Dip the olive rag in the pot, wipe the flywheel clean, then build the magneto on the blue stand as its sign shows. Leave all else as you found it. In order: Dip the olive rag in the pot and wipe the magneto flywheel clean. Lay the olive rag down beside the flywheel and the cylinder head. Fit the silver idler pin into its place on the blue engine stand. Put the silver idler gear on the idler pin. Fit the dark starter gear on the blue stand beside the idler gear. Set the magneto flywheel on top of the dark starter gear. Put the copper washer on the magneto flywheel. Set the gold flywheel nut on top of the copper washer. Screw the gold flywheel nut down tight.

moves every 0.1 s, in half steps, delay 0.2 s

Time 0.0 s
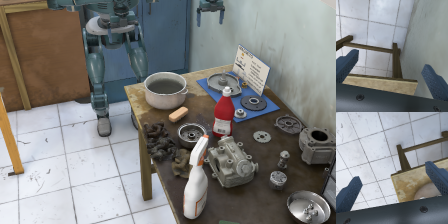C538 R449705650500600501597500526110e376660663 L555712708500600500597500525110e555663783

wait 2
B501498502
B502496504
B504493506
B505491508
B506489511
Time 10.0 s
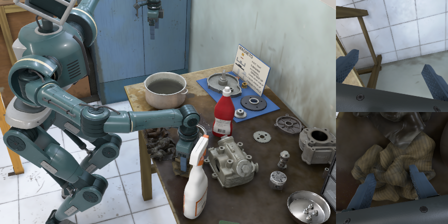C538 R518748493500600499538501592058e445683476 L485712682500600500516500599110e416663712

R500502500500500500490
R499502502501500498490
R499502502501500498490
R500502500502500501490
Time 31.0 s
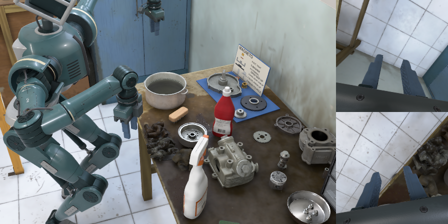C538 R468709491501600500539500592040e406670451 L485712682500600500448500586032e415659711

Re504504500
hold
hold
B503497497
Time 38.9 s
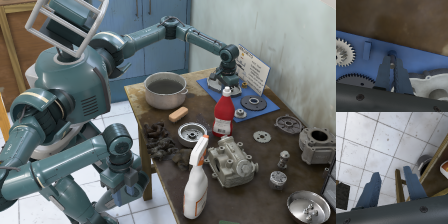C538 R470708421500600500561500579040e401670397 L562741585501600501458500591008e503679631

L500476500e497484501
L503454506e496480502
L518450536
L533466570
L540490586500500500500
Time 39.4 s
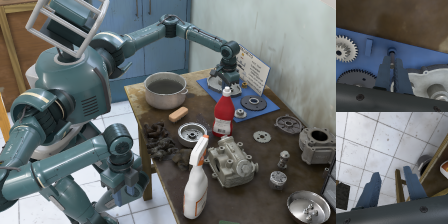C538 R470708421500600500561500579040e401670397 L563735586501600500458500591008e503677631

L540500583
L530508564
L520514542
L510510519501500498500
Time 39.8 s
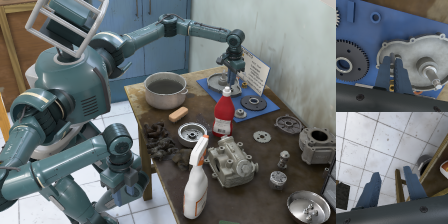C538 R470708421500600500561500579040e401670397 L571733603501600500458500591008e501677632

hold
hold
hold
hold
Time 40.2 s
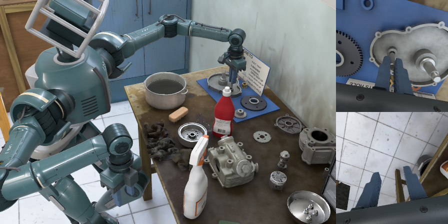C538 R470708421500600500561500579040e401670397 L573734607501600500458500591008e502678632

L500504500
L500508500
L500512500
L500512500
L500510500
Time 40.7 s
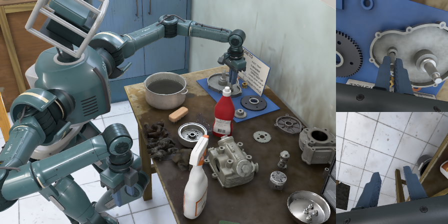C538 R470708421500600500561500579040e401670397 L573735607501600501458500591008e502678632

L500512500
L500514500
L500516500
L500516500
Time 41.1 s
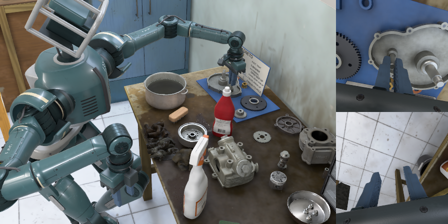C538 R470708421500600500561500579040e401670397 L573737607501600501458500591008e502678632

L500518500
L500518500
L500518500
L500516500
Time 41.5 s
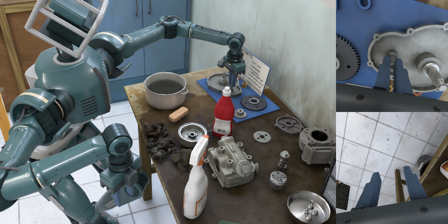C538 R470708421500600500561500579040e401670397 L573739607502600501458500591008e502679632

hold
hold
L500512500
L500510500500500500514
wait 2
